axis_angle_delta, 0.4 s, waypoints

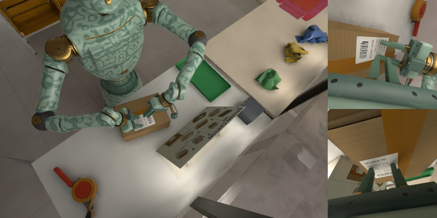R 499 -121 881, 16 55 -82, -96 28 0, 40. L 510 -73 932, -18 -66 -73, -20 -70 69, 14. Base. Camera 793 -232 1765, -28 27 -92, 61 79 5

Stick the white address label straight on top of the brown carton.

right position: 0.0 0.0 -0.5; rotation: -0.78 0.61 -0.17 0.4
left position: -0.7 -3.0 -2.6; rotation: -0.67 -0.46 0.58 0.2
base: 0.0 0.0 0.0
